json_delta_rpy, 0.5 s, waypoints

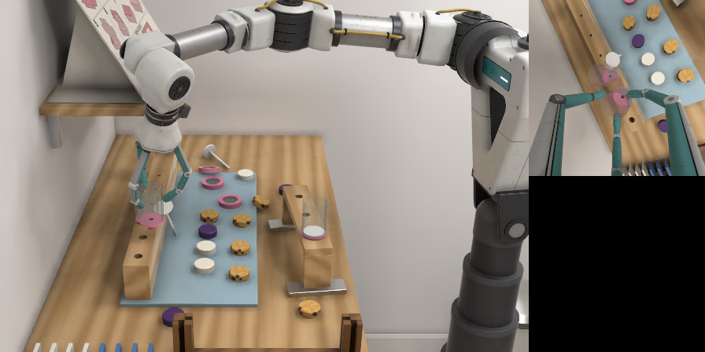R 705 -104 187, 14 -31 -94, -38 86 -34, 47, tips 0 -29 199, 26 15 199, -26 16 199. Base. Camera 684 1235 868, -14 -89 -43, -99 15 1

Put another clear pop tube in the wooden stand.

{"arm": {"position": {"x": -203.4, "y": -7.1, "z": 20.5}, "rotation": {"roll": 0.0, "pitch": 0.2, "yaw": 0.0}, "grip": 0.19, "thumb": {"thumb_x": 0.0, "thumb_y": 11.9, "thumb_z": -2.7}, "index": {"index_x": -17.5, "index_y": -10.0, "index_z": -4.9}, "middle": {"middle_x": 17.8, "middle_y": -9.2, "middle_z": -5.0}}, "base": {"forward": 0.1, "left": 0.0, "turn_left": 0.0}}
